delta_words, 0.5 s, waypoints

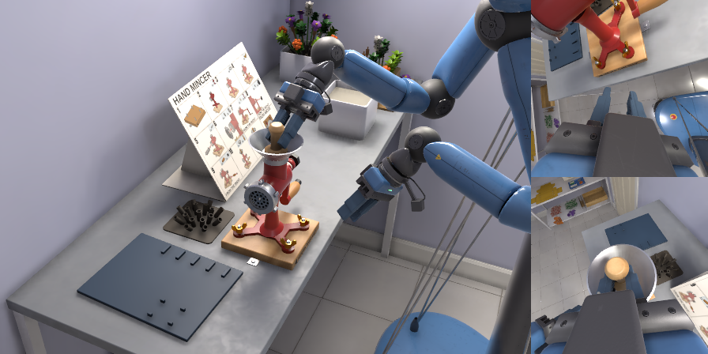R 36 638 1107, -49 64 -59, -77 0 64, 23. L 199 794 1052, -62 79 -3, 64 52 57, 32. Base. Camera 901, 1 55 83, 100 -1 0

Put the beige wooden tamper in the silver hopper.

R down 1 tipaway 0 open 21 L right 0 B500500500
